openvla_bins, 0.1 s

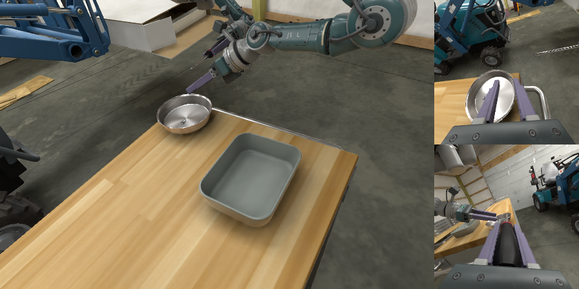R -19 -293 827, -54 65 -54, -68 5 73, 30. L -60 -157 706, -70 31 64, 47 -47 74, 31. Camera 1395, -14 -71 -69

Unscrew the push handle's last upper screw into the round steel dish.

121 137 115 130 126 132 0 128 131 115 155 127 115 167
